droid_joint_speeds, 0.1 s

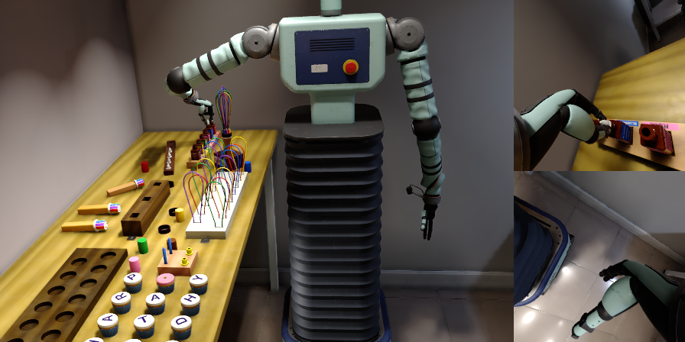R joints -11 13 0 45 34 -51 17, 55 -335 555, -67 24 -70, 64 -27 -72, 81, tips 13 -10 103, 18 89 104, 3 90 105. L joints -6 67 -3 80 128 -68 -54, 352 507 921, 4 -4 -100, -69 73 -6, 1, tips 12 -29 104, 14 -49 105, 6 -38 53. Torso joints 369. Base. Camera -1852 30 1588, 92 12 -37, 10 -99 -6

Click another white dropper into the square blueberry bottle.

[0.00, 0.00, 0.00, 0.00, 0.00, 0.00, 0.00, 0.00, 0.000, 0.000, 0.000, 0.000, 0.000, 0.000, 0.000, 0.000, 0.000, 0.05, -0.07, -0.04, -0.09, -0.04, 0.00, -0.06, 1.00, -0.012, 0.061, 0.021, -0.010, -0.054, 0.027, 0.000, 0.000, 0.000, 0.000, 0.000, 0.000, 0.00]
